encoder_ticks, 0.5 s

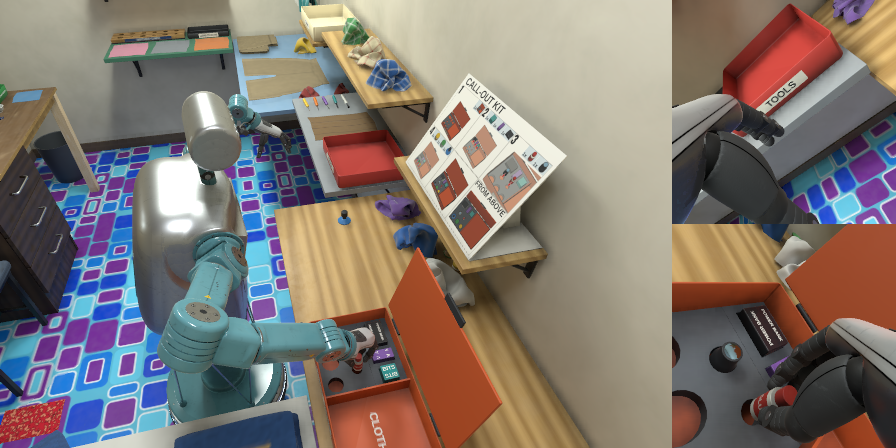R joints 43 124 -59 129 114 -17 -19, 367 -442 70, 0 0 -100, 95 31 0, 16, tips 15 30 124, 22 60 125, 4 62 125. L joints 3 55 51 137 73 -105 18, 371 429 151, 0 0 -100, -100 0 0, 96, tips 15 12 123, 21 -106 124, 4 -106 125. Torso joints 194. Base. Camera 129 -948 1012, 25 70 -66, 94 -34 0
2538,3459,1373,3520,3346,1854,1834,16,15,30,124,22,60,125,4,62,125,2080,2675,2628,3606,2874,852,2249,96,15,12,123,21,-106,124,4,-106,125,194,0,0,2048

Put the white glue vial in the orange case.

2522,3453,1371,3519,3331,1870,1843,1,15,43,121,21,53,123,4,57,123,2080,2675,2628,3606,2874,852,2249,96,15,12,123,21,-106,124,4,-106,125,194,0,0,2048
